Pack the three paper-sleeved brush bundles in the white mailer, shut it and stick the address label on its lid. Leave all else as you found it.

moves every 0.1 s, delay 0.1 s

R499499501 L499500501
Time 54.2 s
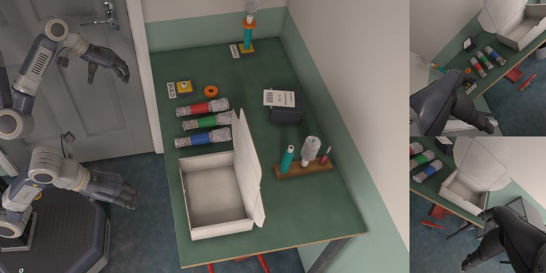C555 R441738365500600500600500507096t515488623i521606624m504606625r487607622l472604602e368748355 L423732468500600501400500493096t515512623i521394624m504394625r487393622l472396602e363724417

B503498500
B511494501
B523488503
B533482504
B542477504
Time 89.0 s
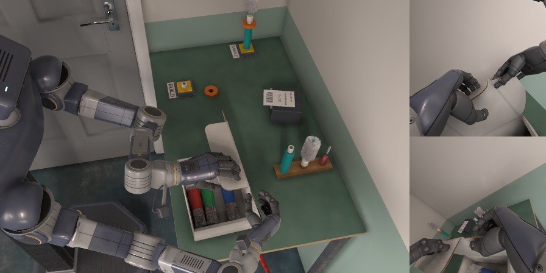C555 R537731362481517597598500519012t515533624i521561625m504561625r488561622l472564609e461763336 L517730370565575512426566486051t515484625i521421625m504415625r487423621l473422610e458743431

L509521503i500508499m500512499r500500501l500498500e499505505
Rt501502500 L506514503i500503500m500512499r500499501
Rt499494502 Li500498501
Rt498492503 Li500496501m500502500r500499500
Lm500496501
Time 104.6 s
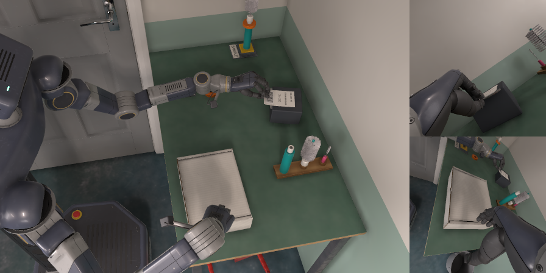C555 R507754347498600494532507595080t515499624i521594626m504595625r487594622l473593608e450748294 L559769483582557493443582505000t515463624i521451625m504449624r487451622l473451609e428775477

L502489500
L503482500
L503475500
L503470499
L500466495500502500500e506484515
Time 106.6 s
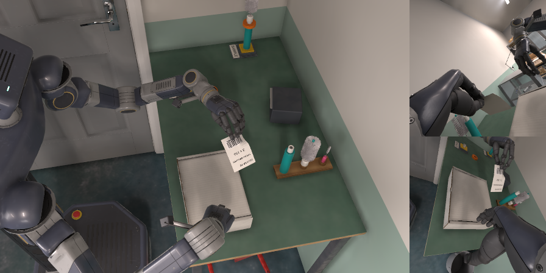C555 R507754347498600494531507595080t515499624i521594626m504595625r487594622l473593608e450748294 L519741409537557427475582551000t515461624i521452625m504448625r488454621l473451609e431771479

L473503453500519500500e512497487
R499500501 L476506460500517501500
R499501505 L481511471500513501500
R498502510 L486516482500509500500
R498503516 L491520496500505500500
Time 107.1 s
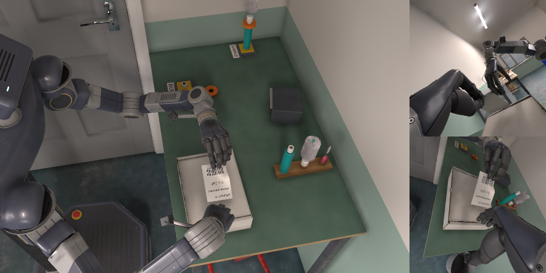C555 R506755349498600494532507595080t515499624i521594626m504595625r487594622l473593608e451748295 L508748391517558420488582556000t515461624i521452625m504448625r488454621l473451609e435772473

R498505522 L495521506499502500500
R497506528 L497520512
R497507531 L497518514
R497509529 L497517513
R497510525e505503509 L496516512e493504504
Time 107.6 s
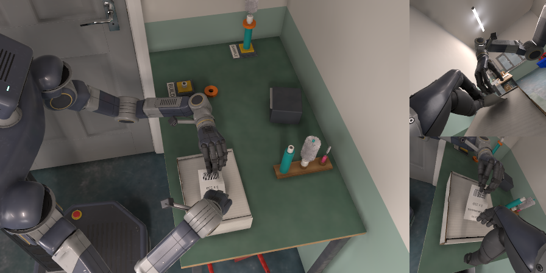C555 R505759364498600494531507595080t515499624i521594626m504595625r487594622l473593608e454751301 L507758397517557420488582556000t515461624i521452625m504448625r488454621l473451609e429777472

R498511519 L497513510
R499511512 L497510508
R498512507 L498507505
R498511503 L499504503
R499507500
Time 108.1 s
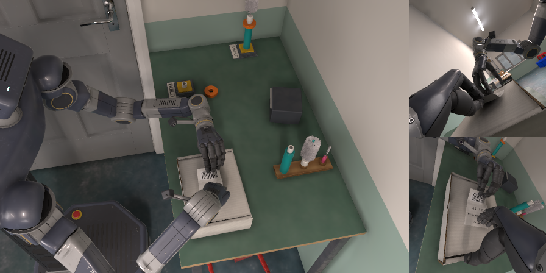C555 R505765369498600494532506595080t515499624i521594626m504595625r487594622l473593608e454754303 L506763401517557420488582556000t515461624i521452625m504448625r488454621l473451609e427778473

R499505500
Lt503487495
Rm500500501
hold
hold
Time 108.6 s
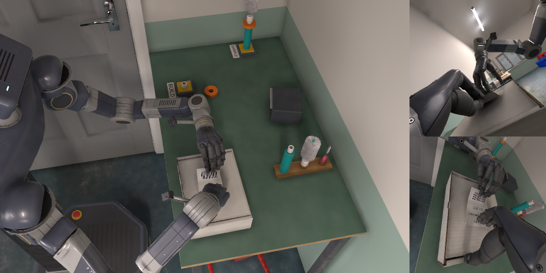C555 R505766369499600495532505595080t515499624i521594626m504594625r487594622l473593608e453755303 L506763401517557420488582556000t515461624i521451625m504449625r488454621l473451609e427778473

hold
hold
L499500501
hold
hold
hold
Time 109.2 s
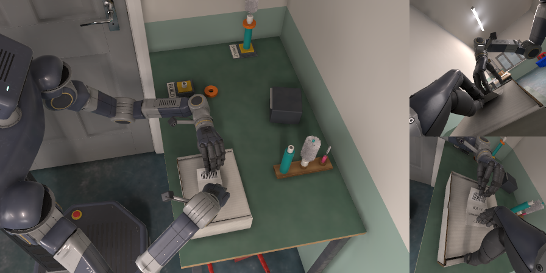C555 R505766369499600495532505595080t515499624i521594626m504594625r487594622l473593608e453755303 L506763401517557420488582556000t515461624i521451625m504449625r488454621l473451609e427778473

Lt502493498i500502499m500501500
Lt501500500i500499500m500501500
Lt500502500i500498501m500498500r500498500l500498500
Lt500502500i500497501m500497500r500497500l500497500
Rm500501501 Lt500503500i500495501m500495500r500495500l500496500
Lt500508500i500488501m500491500r500487501l499489500
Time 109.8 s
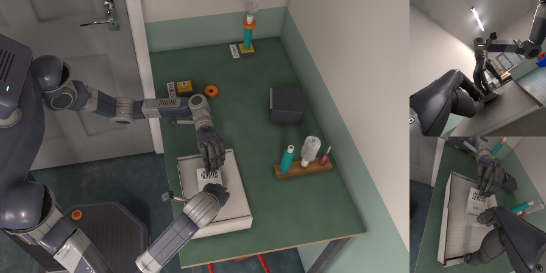C555 R505766369499600495532505595080t515499624i521594626m504594625r487594622l473593608e453755303 L506763401517557420488582556001t515464624i521450625m504446625r488451621l473448609e426778473

Lt500509500i500487501r500490500l499488500
Lt501508500r500491500l500491500
Lt501506500i500496499r500495501l500495500
Rm499501501 Lr500496501
hold
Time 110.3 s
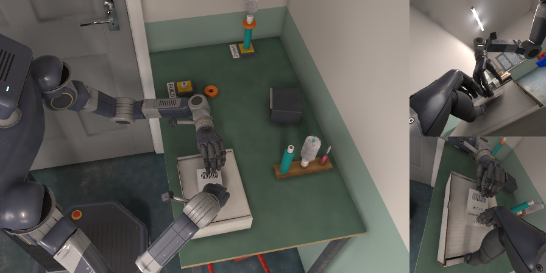C555 R505766369499600495532505595080t515499624i521594626m504594625r487594622l473593608e453755303 L506763400517557420488582556022t515475624i521438625m504438625r488438622l473435609e427778473

Lt501501500
L499499502t501500500
L499499504t501499500
L498499508
L497499512t500497500
R500503498 L494499516500499500500t500495500
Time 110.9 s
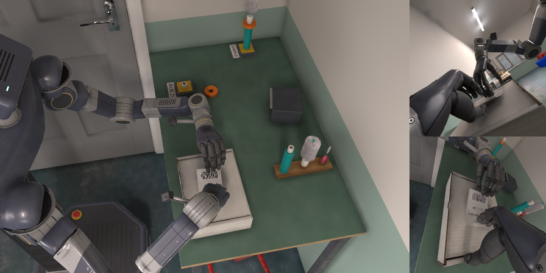C555 R505766369499600495532505595080t515499624i521594626m504594625r487594622l473593608e453755303 L505763404517557420488582556021t515474624i521438625m504438625r488437622l473435609e426778474

R500503496 L491497521500496500500t500495500
R500503494m499501501 L485494526500492500500
R501503493 L479490529501488500500
R501503493m499498501 L475488528501485500500e461516499
R501503493 L474487526500484500500
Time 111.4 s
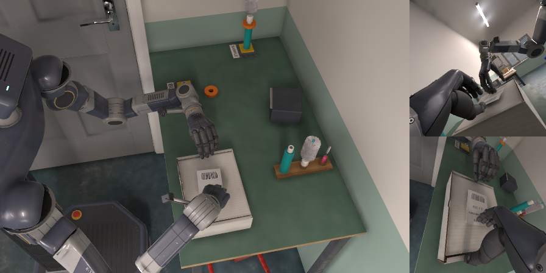C555 R505766368499600495531505595081t515499624i521594626m504597625r487594622l473593608e453755302 L498760416529558423480582554016t516469624i521438625m504438625r488437622l473435609e410785475

Rm499496501 L478488521500486500500
Rm499495501 L485492514500490500500
R500503497m499494501 L492496507500494500500
Rm499493501 L497498502
hold
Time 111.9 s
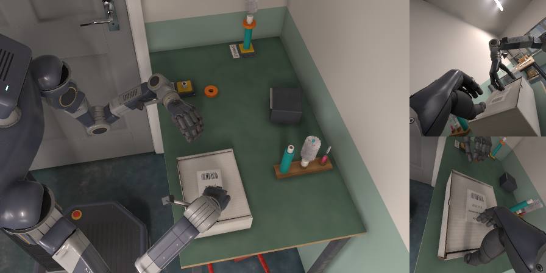C555 R506766367499600495531505595082t515499624i521594626m504598626r487594622l473594608e452755302 L490755425544557431470582549016t516469624i521438625m504438625r488437622l473435609e400790470

Rm499493500
Rm499493500
Rm499493500
hold
L499500499
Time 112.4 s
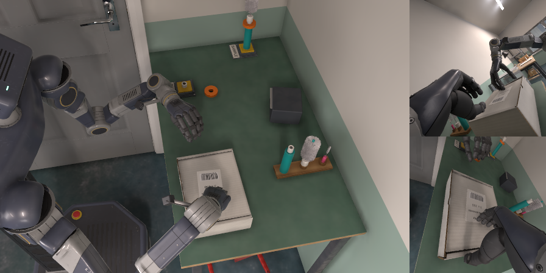C555 R506766367499600495531505595079t515499624i521594626m503593625r487594622l473594607e452755302 L490755425543557430470582549016t516469624i521438625m504438625r488437622l473435609e400790470

hold
Rm500496501 L499500499
Rm501496501
hold
Lt499505500i500495500m500495500r500495500l500495500
R498502501 Lt499513500i500487500m500486500r500490500l500489500
R497502505m500497501 Lt500520500i500479500m500483500r500484500l500480500
R496502512m501498501 Lt500522500i500478500m500480501r500479500l500481500
R494502518 Lt500515500i500486500m500485500r500484500
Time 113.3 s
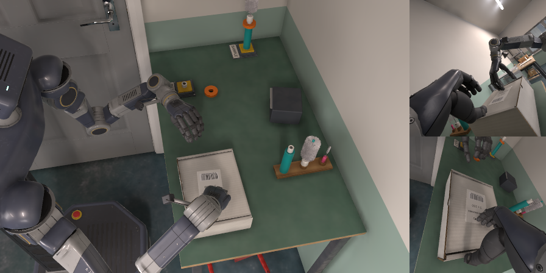C555 R506766368499600495532505595077t515499624i521594626m503589625r487594622l473594607e453755303 L490755425543557430470582549048t515485624i521421626m504423625r488424622l472418610e400790470

R493502523m501504501 Lm500491500r500490500
R493502527m501506501 Ll500497499
R493502528499499500500m501508500e510496512
R493502528m501509500e510495512
R493502526m501510500
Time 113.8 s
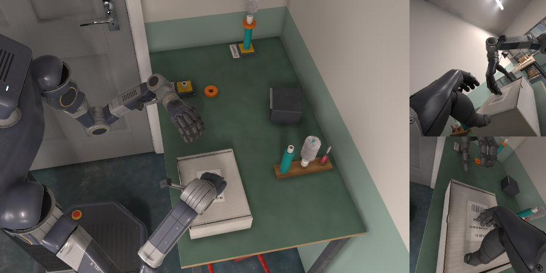C555 R503766381499600494531506595077t515499624i521594626m504589625r487594622l473594607e458754309 L490755425543557430470582549070t515496624i521411626m504411625r488410622l472409608e400790470

R494502524
R495500521m500508501
R495498516
R495492509
R494485502
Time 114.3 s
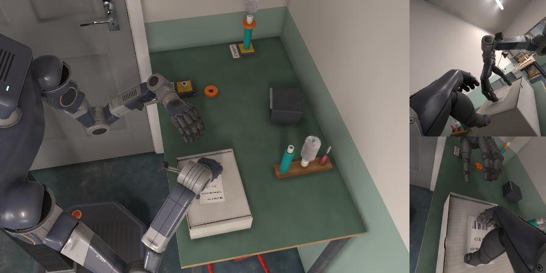C555 R500765392499600494531506595082t515499624i521594626m504599626r487594622l473594607e461752314 L491755425543557430470582549070t515496624i521411626m504411625r488410622l472408608e400790470

R490477492m500497499
R486470483m500495499
R482466474e499485484
R478465470e497485481
R479468470e496483480
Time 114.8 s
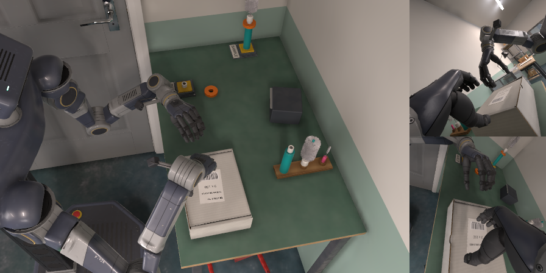C555 R492749382499600494531506595080t515499624i521594626m504595625r487594622l473594607e461746308 L490755425543557430470582549070t515496624i521411626m504411625r488410622l472408608e400790470

R482472474e494477475
R487480482e493476476
R491487489e494480482
R495494494e497490492
Re499496497
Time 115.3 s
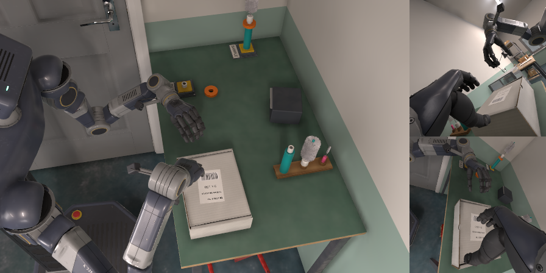C555 R486739373499600494531506595080t515499624i521594626m504595625r487594622l473594607e458736298 L490755425543557430470582549070t515496624i521411626m504411625r488410622l472408608e400790470

hold
hold
R499499500
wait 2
L499499501
hold
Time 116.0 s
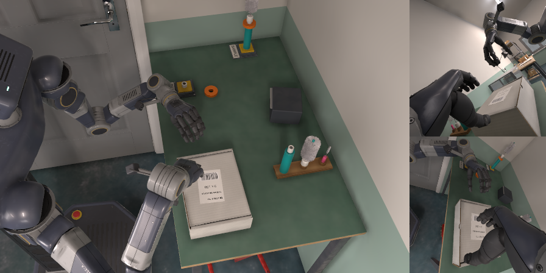C555 R486739373498600494531506595080t515499624i521594626m504595625r487594622l473594607e458736297 L490755425543557430470582549070t515496624i521411626m504411625r488410622l472408608e400790470

hold
hold
hold
hold
hold
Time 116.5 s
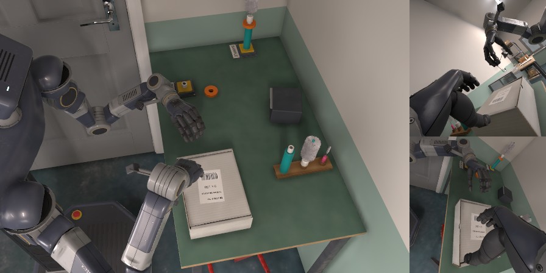C555 R486739373498600494531507595080t515499624i521594626m504595625r487594622l473594607e458736297 L490755425543557430470582549070t515496624i521411626m504411625r488410622l472408608e400790470

hold
hold
hold
hold
hold
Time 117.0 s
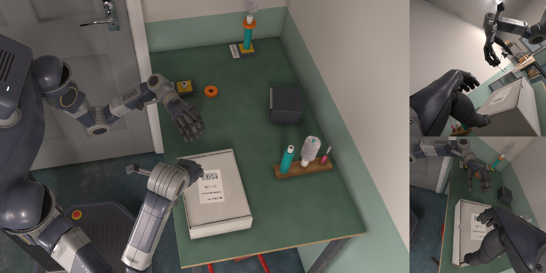C555 R486739373498600494531507595080t515499624i521594626m504595625r487594622l473594607e458736297 L490755425543557430470582549070t515496624i521411626m504411625r488410622l472408608e400790470

done
